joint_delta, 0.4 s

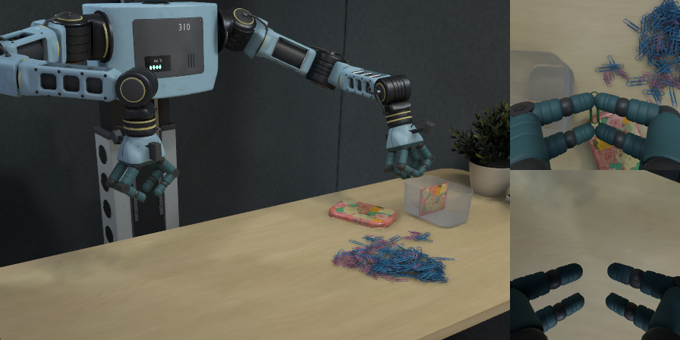R joints 78 62 -87 112 -98 85 130, 439 -250 155, 0 0 -100, -17 99 0, 22, tips 19 -19 109, 19 19 109, -19 19 109, -19 -19 109. L joints 48 51 -48 79 -122 69 -73, 610 360 113, 39 -2 -92, -4 -100 0, 0, tips 19 7 109, 19 -8 109, -19 -8 109, -19 8 109. Torso joints 694. Camera 1370 -702 554, -75 58 -32, 61 79 1

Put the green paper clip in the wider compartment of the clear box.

Rt500500500i500500499m500499499r500500500 L524487531298576389270500t500497498i500504497m500504497r500495497
